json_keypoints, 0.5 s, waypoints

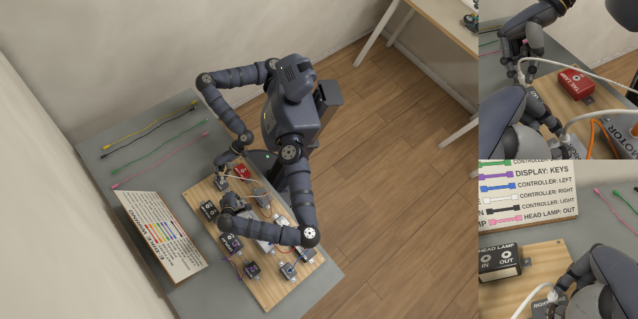R 352 208 92, 1 57 -82, 100 -6 -2, 0, tips 14 37 124, 16 58 125, 7 44 67, -10 40 60, -21 38 55. L 289 334 100, -55 -13 -82, -25 97 2, 0, tips 14 -36 124, 17 -57 126, 6 -45 62, -10 -43 56, -20 -38 54. Base. Camera 523 755 1448, -17 -42 -89, -98 14 12
{"right": {"points": [350.8, 140.0, 190.7, 342.5, 209.0, 92.4, 362.5, 207.8, 91.9], "thumb": [14.1, 37.3, 123.8], "index": [15.7, 58.5, 125.4], "middle": [6.6, 44.2, 67.5], "ring": [-9.9, 39.7, 60.2], "little": [-20.7, 38.2, 54.5]}, "left": {"points": [355.4, 349.7, 199.1, 286.7, 344.1, 100.3, 291.9, 324.6, 99.9], "thumb": [14.2, -35.6, 123.6], "index": [16.8, -56.6, 125.7], "middle": [6.4, -44.9, 62.5], "ring": [-10.1, -42.9, 55.9], "little": [-20.2, -38.0, 54.1]}, "base": [0.0, 0.0, 0.000]}

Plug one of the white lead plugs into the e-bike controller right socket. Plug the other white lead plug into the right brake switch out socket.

{"right": {"points": [350.5, 139.9, 190.9, 342.2, 208.9, 92.6, 362.2, 207.8, 92.2], "thumb": [18.2, 63.3, 112.4], "index": [21.4, 30.8, 112.2], "middle": [6.5, 44.0, 67.6], "ring": [-10.1, 40.0, 59.9], "little": [-20.5, 38.7, 54.5]}, "left": {"points": [355.0, 349.5, 199.4, 286.4, 344.0, 100.6, 291.5, 324.4, 100.2], "thumb": [18.7, -62.0, 112.1], "index": [21.0, -29.4, 112.5], "middle": [6.3, -44.3, 63.0], "ring": [-10.6, -42.4, 55.9], "little": [-19.4, -38.0, 54.4]}}
